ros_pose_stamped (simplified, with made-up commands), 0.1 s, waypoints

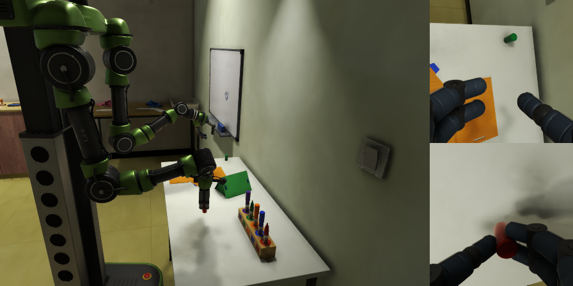R 464 -62 850, 0 0 -100, -7 -100 0, 7, tips 0 -11 143, 12 12 146, -12 14 146. L 477 471 980, 41 35 -84, 90 -2 43, 29, tips 0 24 145, 12 -22 146, -12 -22 146. Base. Camera 469 -1006 1458, 3 94 -34, 100 -2 3
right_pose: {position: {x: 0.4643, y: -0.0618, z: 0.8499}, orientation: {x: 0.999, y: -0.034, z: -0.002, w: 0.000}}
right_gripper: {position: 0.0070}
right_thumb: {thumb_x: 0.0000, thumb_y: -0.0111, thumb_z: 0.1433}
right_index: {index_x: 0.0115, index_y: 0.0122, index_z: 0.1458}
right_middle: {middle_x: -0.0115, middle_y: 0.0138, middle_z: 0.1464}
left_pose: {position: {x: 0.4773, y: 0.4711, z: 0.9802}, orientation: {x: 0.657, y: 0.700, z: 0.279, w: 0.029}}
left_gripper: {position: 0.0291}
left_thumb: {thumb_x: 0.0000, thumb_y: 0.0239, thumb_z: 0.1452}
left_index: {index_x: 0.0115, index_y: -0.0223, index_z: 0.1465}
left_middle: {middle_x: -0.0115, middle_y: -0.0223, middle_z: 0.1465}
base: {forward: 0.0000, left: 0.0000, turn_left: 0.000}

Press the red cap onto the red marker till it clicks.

right_pose: {position: {x: 0.5222, y: -0.1063, z: 0.9358}, orientation: {x: 1.000, y: -0.026, z: 0.001, w: 0.004}}
right_gripper: {position: 0.0000}
right_thumb: {thumb_x: 0.0000, thumb_y: 0.0125, thumb_z: 0.1306}
right_index: {index_x: 0.0115, index_y: -0.0087, index_z: 0.1358}
right_middle: {middle_x: -0.0115, middle_y: -0.0092, middle_z: 0.1359}
left_pose: {position: {x: 0.4773, y: 0.4709, z: 0.9802}, orientation: {x: 0.657, y: 0.698, z: 0.282, w: 0.030}}
left_gripper: {position: 0.0293}
left_thumb: {thumb_x: 0.0000, thumb_y: 0.0241, thumb_z: 0.1459}
left_index: {index_x: 0.0115, index_y: -0.0227, index_z: 0.1466}
left_middle: {middle_x: -0.0115, middle_y: -0.0227, middle_z: 0.1466}
base: {forward: -0.0005, left: -0.0006, turn_left: 0.000}
